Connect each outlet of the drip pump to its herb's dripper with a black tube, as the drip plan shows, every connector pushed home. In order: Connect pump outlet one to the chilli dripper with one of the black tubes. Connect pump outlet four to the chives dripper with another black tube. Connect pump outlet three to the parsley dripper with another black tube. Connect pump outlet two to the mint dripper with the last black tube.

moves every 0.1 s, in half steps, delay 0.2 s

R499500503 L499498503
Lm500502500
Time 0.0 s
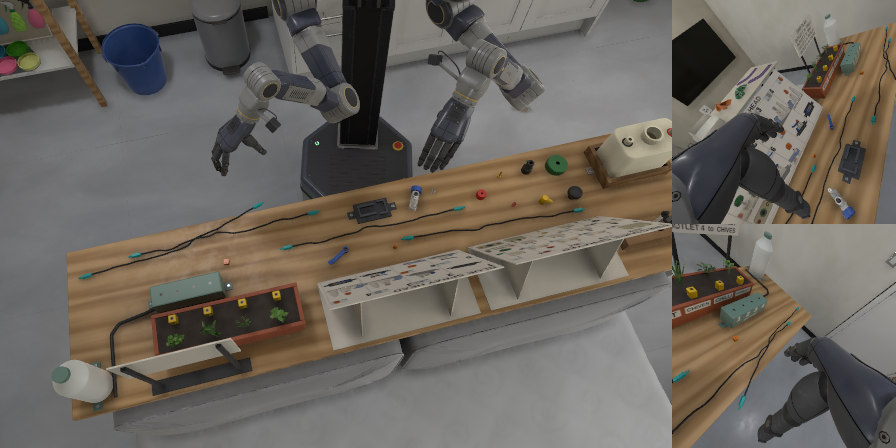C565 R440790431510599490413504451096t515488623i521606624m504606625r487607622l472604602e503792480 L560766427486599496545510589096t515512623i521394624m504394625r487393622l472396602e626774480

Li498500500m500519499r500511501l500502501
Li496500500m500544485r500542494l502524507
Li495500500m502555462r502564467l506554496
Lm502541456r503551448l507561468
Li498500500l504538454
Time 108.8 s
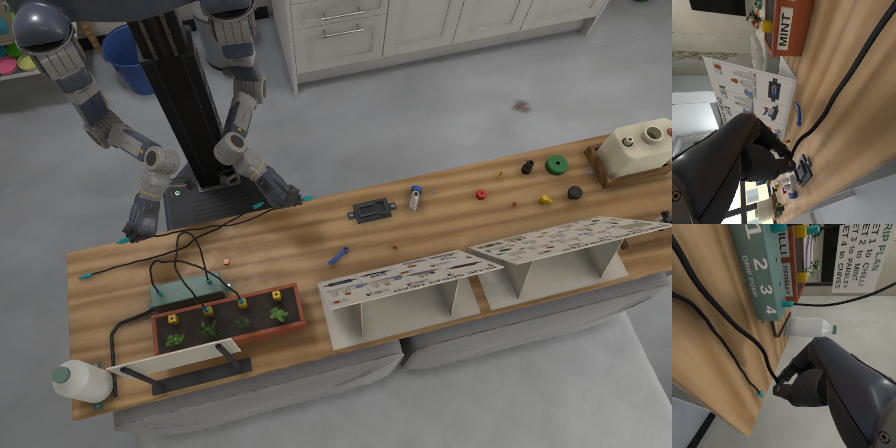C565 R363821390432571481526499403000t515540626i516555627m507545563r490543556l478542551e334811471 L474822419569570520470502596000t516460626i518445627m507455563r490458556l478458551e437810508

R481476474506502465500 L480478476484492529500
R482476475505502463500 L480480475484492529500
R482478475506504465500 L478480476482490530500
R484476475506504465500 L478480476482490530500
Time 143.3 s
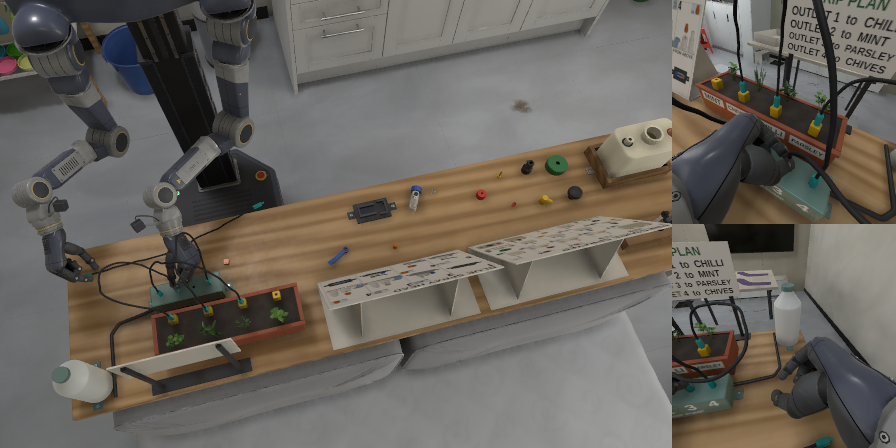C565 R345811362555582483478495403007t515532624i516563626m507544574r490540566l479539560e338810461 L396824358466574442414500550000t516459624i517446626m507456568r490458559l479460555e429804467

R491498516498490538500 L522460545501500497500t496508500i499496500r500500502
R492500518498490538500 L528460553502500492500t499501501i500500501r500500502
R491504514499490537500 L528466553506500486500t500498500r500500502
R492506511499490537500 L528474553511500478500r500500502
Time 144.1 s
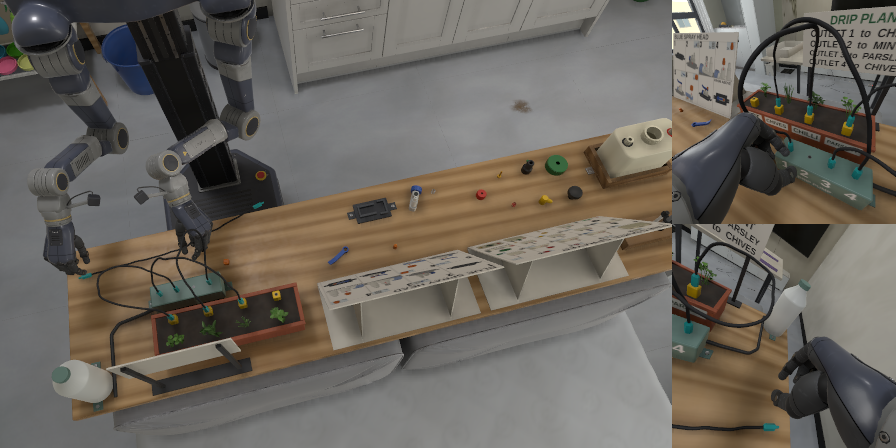C565 R338814367505599486499486401007t515532624i516563626m507544574r490540566l479539560e338810463 L407814377482585450415511551007t515469624i515438626m507456574r490459565l478461560e432807476

R497514511499490537500 L526496556517500468500
R497514511498490538500 L526498556516500466500
R495516512498490535500 L526502556518500465500
R495516512498490535500 L523504556519500467500
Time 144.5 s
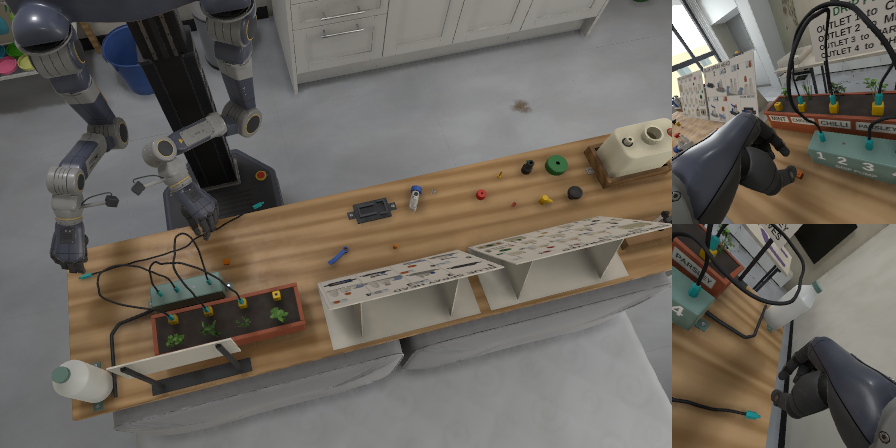C565 R336816369478596485510487401007t515532624i516563626m507544574r490540566l479539560e337810467 L413813390504592461419526553007t515469624i515438626m507456574r490460566l478461560e433808479

R494516510499490537500 L523510556517500468500
R496518509499490537500 L525516555516500466500
R495518512497490536500 L524522553518500465500
R493516513497490536500 L524526553519500467500
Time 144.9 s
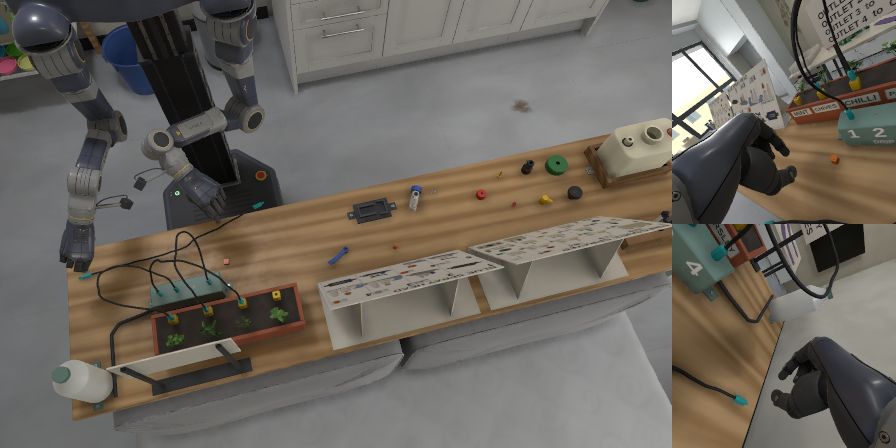C565 R334820371453587482521491403007t515532624i516563626m507544574r490540566l479539560e336811472 L420814403528592473428538558007t515469624i515438626m507456574r490460566l478461560e434809484

R495520512500490534500 L524526553517500468500
R496526509500492530500 L524526553517500468500
R498530508499494523500 L524528553517500468500
R497532506498496517500 L524528553516500466500
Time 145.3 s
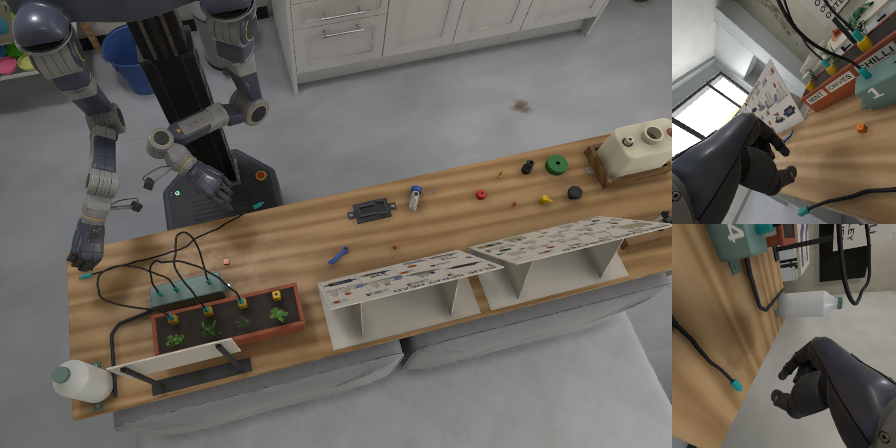C565 R332824373434571477530497405007t515532624i516563626m507544574r490540566l479539560e333811478 L426820415551585485439547564007t515469624i515438626m507456574r490460566l478461560e437810492

R496532505499498510500 L522530549515500469500
R499526503 L519534544515500474500
R501516502 L517538536511500478500
L512538526508500485500
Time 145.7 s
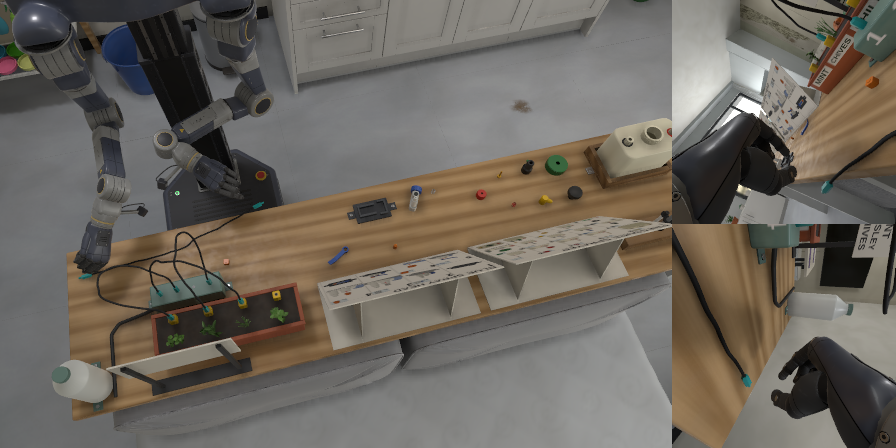C565 R331830373427563474533500406007t515532624i516563626m507544574r490540566l479539560e332810482 L432826427570571495452552570007t515469624i515438626m507456574r490460566l478461560e440811500

L505532513505500493500
L501526506
L501516502500500500500
L501506502
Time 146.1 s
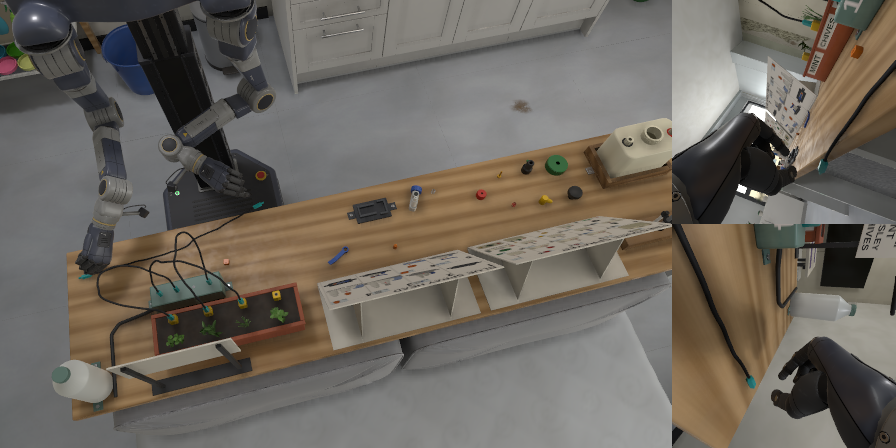C565 R331832374427563474533500406007t515532624i516563626m507544574r490540566l479539560e332810482 L434833431577564499457553573007t515469624i515438626m507456574r490460566l478461560e442810504

hold
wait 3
L497500499
hold
hold
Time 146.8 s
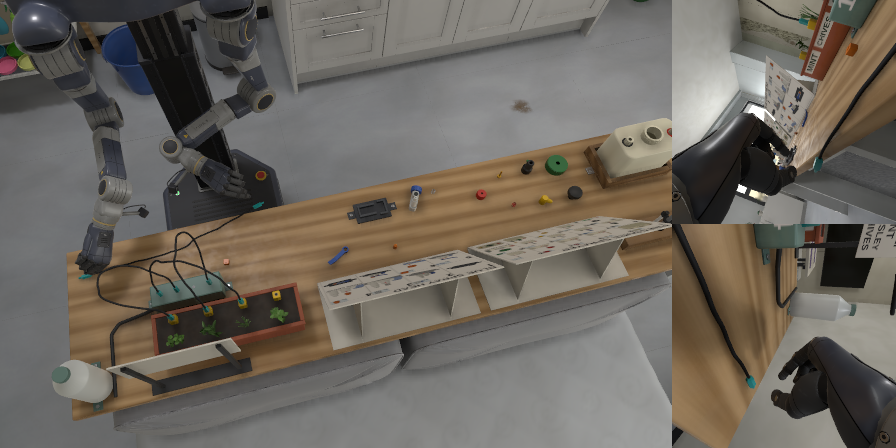C565 R331832373427563474533500406007t515532624i516563626m507544574r490540566l479539560e332810482 L434835431577564498457553573007t515469624i515438626m507456574r490460566l478461560e442810504

hold
R501512502 L503510496
R501528502 L506524490498502501500
R499542503501500502500 L509536484498504501500
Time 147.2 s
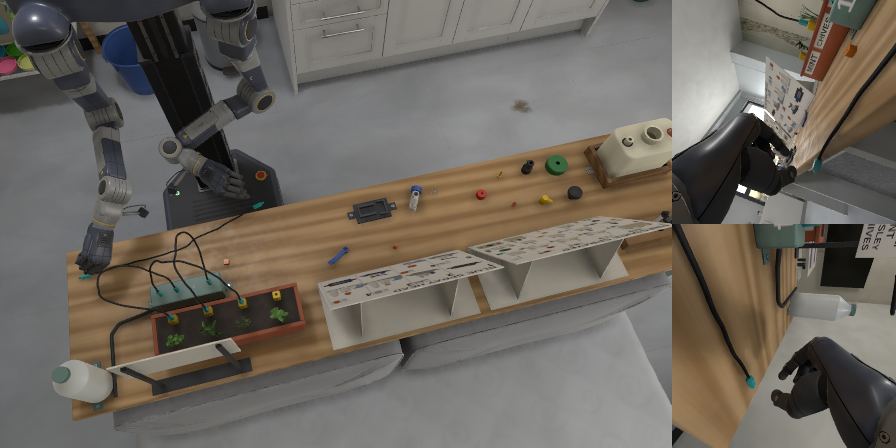C565 R331832373427563474533500406007t515532624i516563626m507544574r490540566l479539560e332810482 L434835431577564498457553573007t515469624i515438626m507456574r490460566l478461560e442810503

R498548501 L512542480
R500542500 L510536481498502501500
R501530502 L507524487
R501520502 L503514494
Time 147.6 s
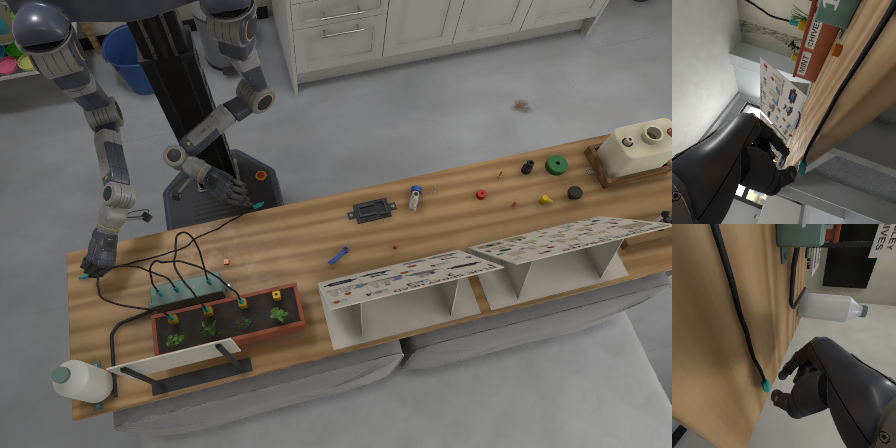C565 R331841373426563475533500405007t515532624i516563626m507544574r490540566l479539560e331810483 L436842427577564497458554573007t515469624i515438626m507456574r490460566l478461560e441810502

R501510502 L501508497
R499504503 L500504500
hold
L500500500
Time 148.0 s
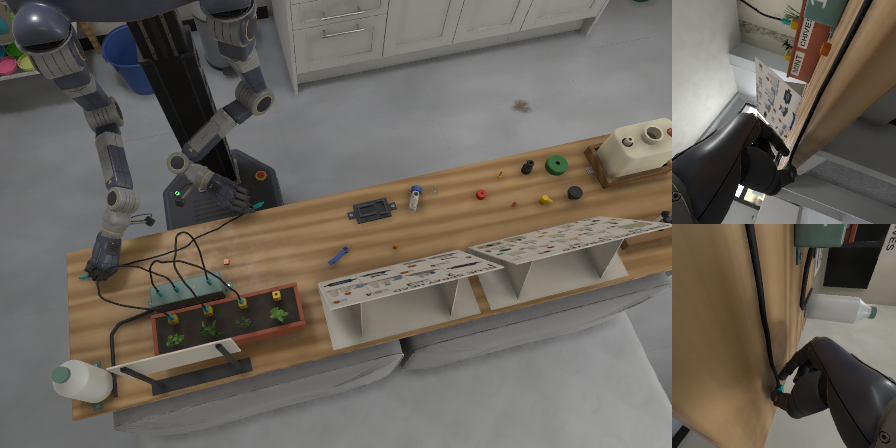C565 R331845373426563474533500406006t515532624i515562626m507544574r490540566l479539560e331810483 L437847425576565496458554573007t515469624i515438626m507456574r490460566l478461560e441811501

Rt500504500i500495500 Lt500497501i500505500
Ri501494500 Lt500496500i500506500
Rt500505500i501494500 Lt500496500i501506500
Rt500504500i501492499 Lt500495500i501506500
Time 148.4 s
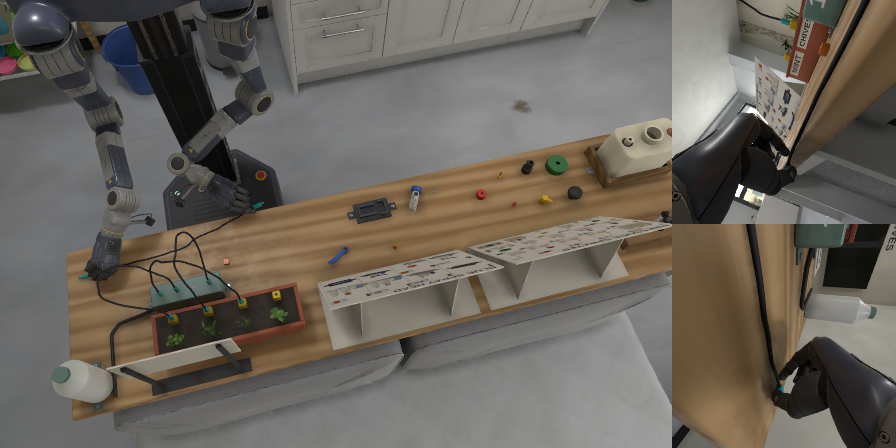C565 R331845373426563474533500406006t515532624i515562626m507544574r490540566l479539560e331810483 L437847425576565496458554573006t515468624i515439626m507456574r490460566l478461560e440811501

Rt500504500i501491499 Lt500496500i500501499
Rt500504500i501491499 Lt500496500i500501499
Rt500504500i501490498 Lt500495500
R498502505t500505500i502490497 L501494502t500495500
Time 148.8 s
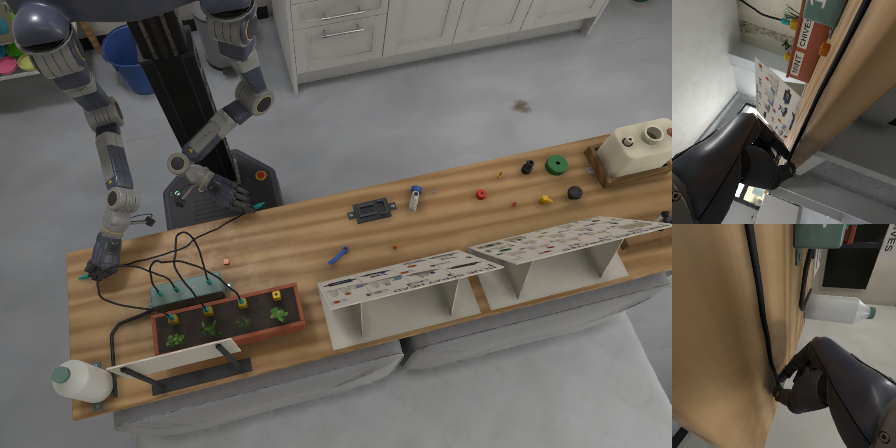C565 R331845373426562474533500406000t515538624i516558627m507544574r490540566l479539560e331810483 L437847425576565496458554573000t515463625i516444626m507456574r490460566l478461560e441811501

R498498505t500506500 L500488500503502501500t500495500
R497492504t500505499 L501480497507502501500t500494500
R499486503t501511496i502484495m500500498r500500498l500501498 L503474494513504502500
R499476503t501514494i503480493m500500497r500500497l500500497 L507470487519508506500t501496498i501506498
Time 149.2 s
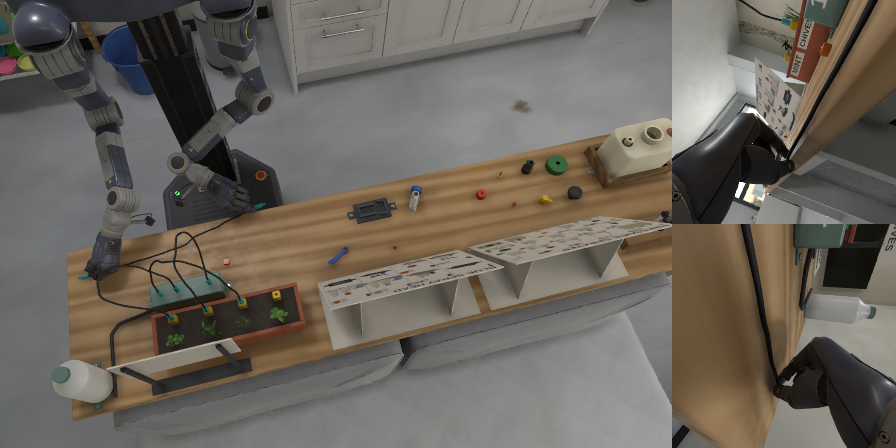C565 R331845373426563474533500406000t515540625i516556627m507544574r490540566l479539560e331810483 L437846425576565496459553574000t515459625i516441626m507456574r490460566l478461560e441811502

R502468504t501510496i503485495m500500497l501500497 L508466482524510507500t501488496i502516496m500500498r500500498l501500498
R501464506i502487496m500500497r500500497l501500497 L508464477529510507500t502482493i504523492m500500497r500500497
R501460506m500500497r500500497 L509464475529510507500t502478492i504524491m500500497l501500497
R502456508m500500497l500500498 L512460471529512507500m500500497r500500497
